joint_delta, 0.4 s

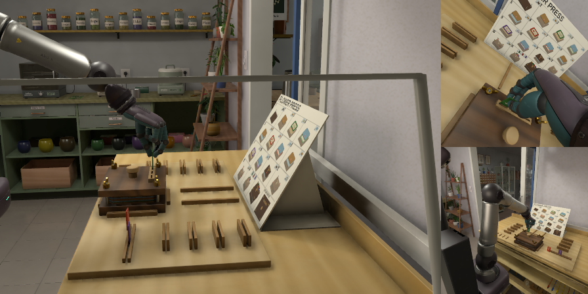R joints 10 11 14 105 -6 25 7, 560 36 137, 3 3 -100, 100 1 3, 0, tips 15 41 124, 23 53 125, 6 54 125, -10 43 56, -22 41 51. Torso joints 636. Base. Camera 615 -1172 427, 10 97 -23, 99 -11 -1

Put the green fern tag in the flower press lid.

R504503503507505490490500t501516494i499492497m499493497r500500500l500500500
